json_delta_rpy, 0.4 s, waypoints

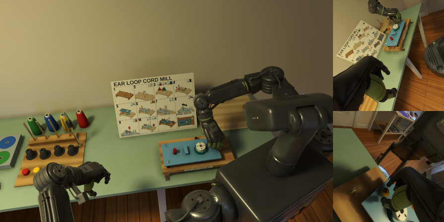R 350 -86 866, 1 1 -100, -100 -4 -1, 18, tips 15 24 124, 15 71 126, 7 44 74, -10 41 66, -22 39 60. L 332 432 995, -1 -1 -100, -40 92 0, 25, tips 15 -19 125, 15 -74 125, 7 -44 74, -10 -41 66, -21 -39 60. Base. Camera -144 405 1770, 63 -32 -71, -48 -88 -3

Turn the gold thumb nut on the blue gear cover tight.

{"right": {"position": {"x": 0.1, "y": 0.6, "z": -8.6}, "rotation": {"roll": -0.3, "pitch": 0.0, "yaw": 35.3}, "grip": 0.10, "thumb": {"thumb_x": 0.1, "thumb_y": 5.3, "thumb_z": 0.0}, "index": {"index_x": 0.0, "index_y": -7.6, "index_z": -0.4}, "middle": {"middle_x": 0.0, "middle_y": 0.1, "middle_z": -0.1}, "ring": {"ring_x": 0.0, "ring_y": 0.0, "ring_z": -0.1}, "little": {"little_x": 0.2, "little_y": 0.0, "little_z": 0.0}}, "left": {"position": {"x": 0.1, "y": 0.2, "z": 1.5}, "rotation": {"roll": 0.0, "pitch": 0.0, "yaw": 0.1}, "thumb": {"thumb_x": 0.3, "thumb_y": -0.4, "thumb_z": -0.3}, "index": {"index_x": 0.0, "index_y": -0.1, "index_z": 0.0}, "middle": {"middle_x": 0.0, "middle_y": 0.0, "middle_z": 0.1}, "ring": {"ring_x": -0.1, "ring_y": 0.1, "ring_z": -0.8}, "little": {"little_x": -0.5, "little_y": 0.1, "little_z": -0.4}}, "base": {"forward": 0.2, "left": 0.1, "turn_left": 0.0}}
